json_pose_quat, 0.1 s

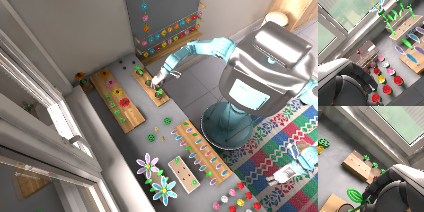R 374 -492 146, 4 -2 -100, 90 -44 5, 9, tips 14 32 125, 24 55 126, 6 58 126. L 471 312 202, 0 0 -100, -97 25 0, 28, tips 15 -25 124, 24 -68 126, 6 -68 125. Base. Camera 911 -13 1248, -35 -31 -88, -62 79 -3
{"right": {"position": [0.374, -0.492, 0.146], "rotation": [0.019, 0.848, 0.530, 0.013], "gripper": 0.009, "thumb": [0.014, 0.032, 0.125], "index": [0.024, 0.055, 0.126], "middle": [0.006, 0.058, 0.126]}, "left": {"position": [0.471, 0.312, 0.202], "rotation": [0.001, 0.614, -0.790, 0.001], "gripper": 0.028, "thumb": [0.015, -0.025, 0.124], "index": [0.024, -0.068, 0.126], "middle": [0.006, -0.068, 0.125]}, "base": [0.000, 0.000, 0.000]}

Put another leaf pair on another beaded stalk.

{"right": {"position": [0.373, -0.491, 0.119], "gripper": 0.000, "thumb": [0.015, 0.039, 0.123], "index": [0.023, 0.052, 0.124], "middle": [0.006, 0.055, 0.125]}, "left": {"position": [0.471, 0.311, 0.202], "thumb": [0.015, -0.025, 0.125]}}
